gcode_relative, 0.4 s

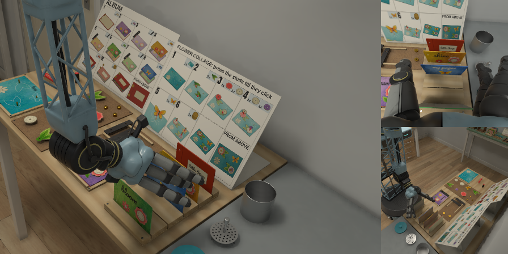R 732 -264 972, 81 -11 -58, -14 -99 -1, 152, tips 0 -93 176, 30 124 157, 0 91 178, -30 125 157. Base. Camera 110 -757 1666, 67 45 -59, 61 -79 10

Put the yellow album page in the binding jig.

G91 G1 X18.6 Y-2.9 Z-12.6
